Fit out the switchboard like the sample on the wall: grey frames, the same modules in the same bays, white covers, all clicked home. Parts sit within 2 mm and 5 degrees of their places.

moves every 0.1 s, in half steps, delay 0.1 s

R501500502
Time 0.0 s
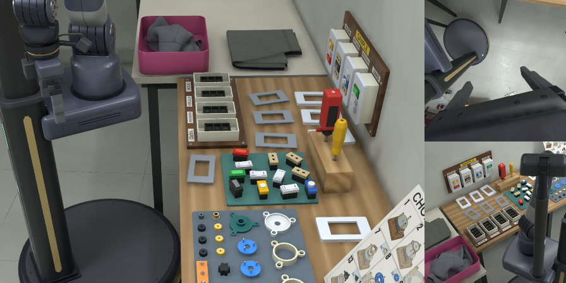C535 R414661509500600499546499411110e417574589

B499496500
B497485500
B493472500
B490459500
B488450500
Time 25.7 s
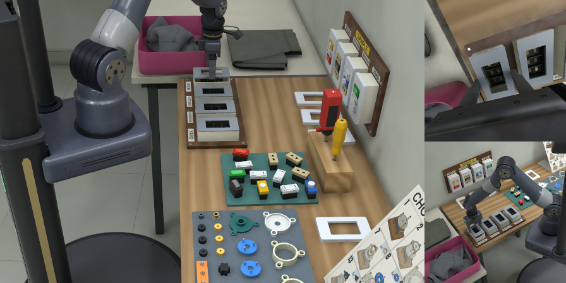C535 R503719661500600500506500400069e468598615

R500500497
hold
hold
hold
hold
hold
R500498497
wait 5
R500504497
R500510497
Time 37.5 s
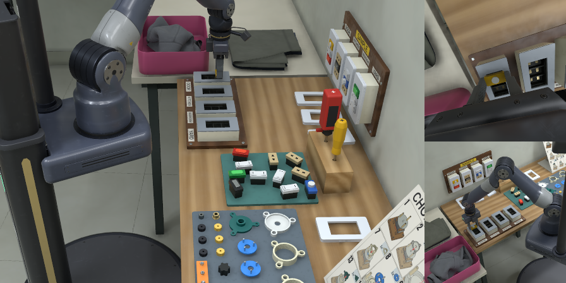C535 R509720661500600501506501400043e472600615

hold
hold
R497512497
R497502497498500501510
R497500497498500501508
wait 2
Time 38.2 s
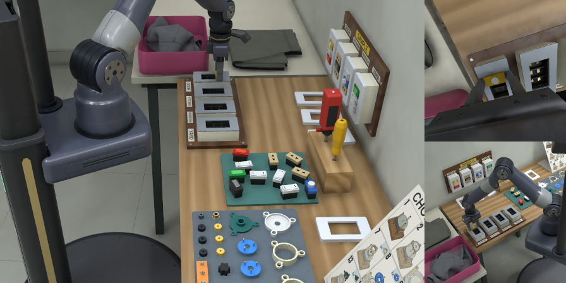C535 R509721661500600500506500400051e472601616

R500494497
R500474497
R501454492
R503456469500510500500
R508470440500522500503
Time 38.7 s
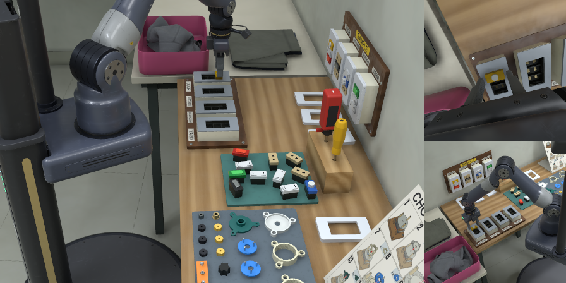C535 R509716660500600500506500400051e471598614

R513484405500534500500
R515494378500544500500
R516498367500548500500
R517498365499548498500
R517500368499546498500
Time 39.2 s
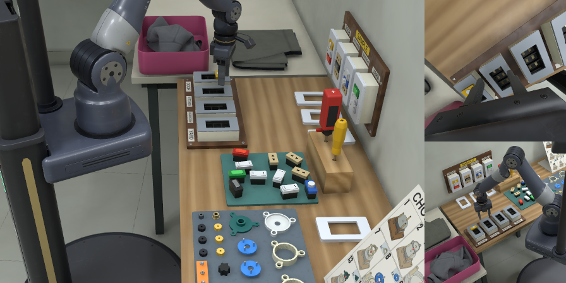C535 R513712634500600500472500404054e471589598

R517500368500546500500
R517498368500548500500
R519498367497548500500
R519500367497548500500
R517500368497548500500
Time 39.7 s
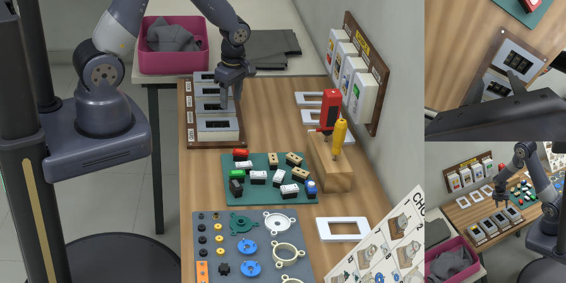C535 R518712597500600501433500426054e473584580

R519500367498548501500
R520500368500548500500
R518500370499546498500
R518502373497544500500
R515520398497536500500
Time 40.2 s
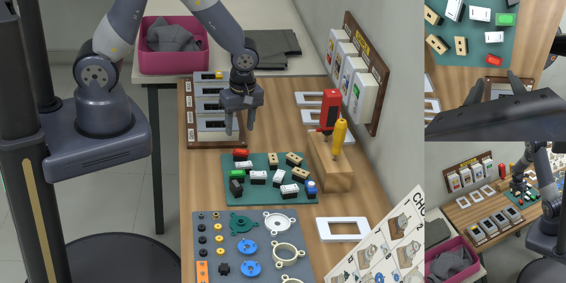C535 R522712561500600501407500463054e475583562

R512538426497526500500
R507542458497514500500
R503534487
R500520500500500500500
R500508500
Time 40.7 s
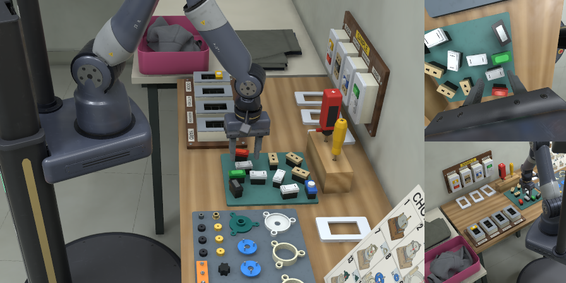C535 R525720544500600500401500483054e483589553

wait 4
R498500501
hold
R498500501
R498500501
hold
hold
R500512500
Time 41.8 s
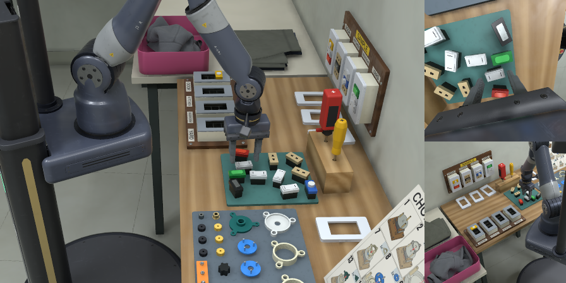C535 R525722544500600500401500483054e484590553

R500524500499502498500
R500522500
R498512501500500500479
hold
hold
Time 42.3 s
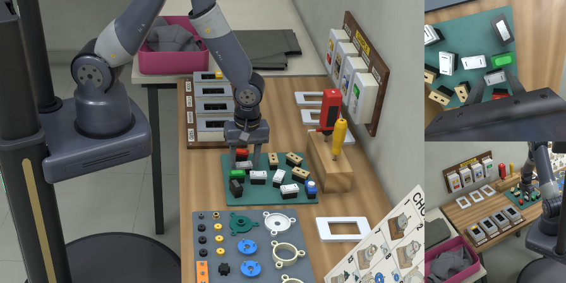C535 R525726544500600500401500484047e487592552

hold
R500494500
R498474501
R498450507500498500500
R492428535500488500500
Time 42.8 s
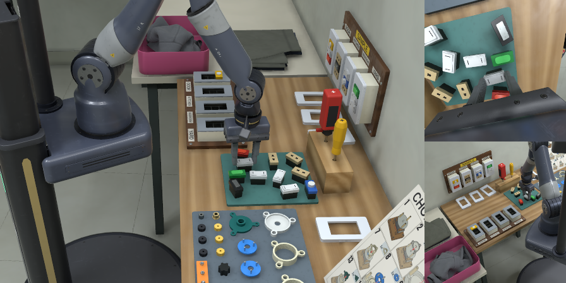C535 R525724544500600500401500484043e485591553

R486416565500476500500
R478440597500464500500
R476474620501456502500
R475494628501454502500
R474500631501452502500
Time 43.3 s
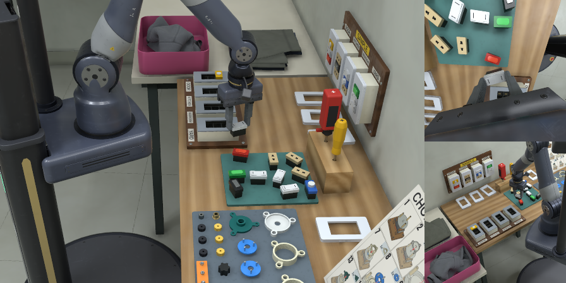C535 R520708568500600499411500455043e471581564

R473502629503452500500
R475502628503452500500
R474500631501452502500
R474500631501452502500
R473502632503452500500
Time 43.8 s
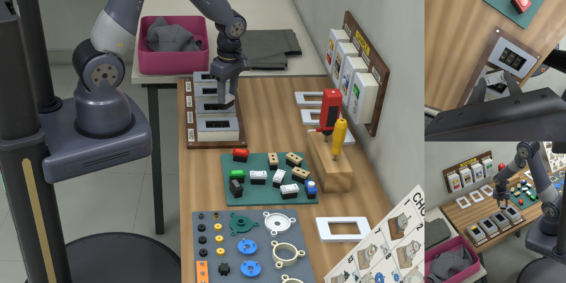C535 R513708604500600499439499421043e468582581

R474502631503452500500
R476502630500452500500
R476502633500452500500
R476502630503452500500
R477502621503454500500
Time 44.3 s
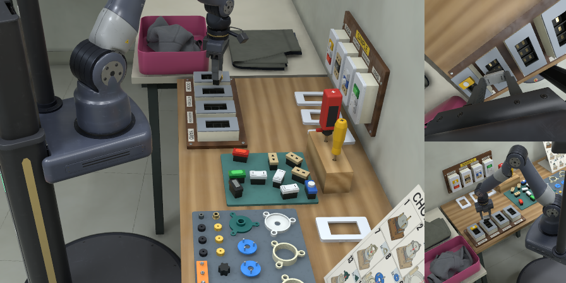C535 R507708641501600499480499402043e466587599

R482502602501462502500
R487506570501474502500
R493514536
R498520510502496499500
R500516500
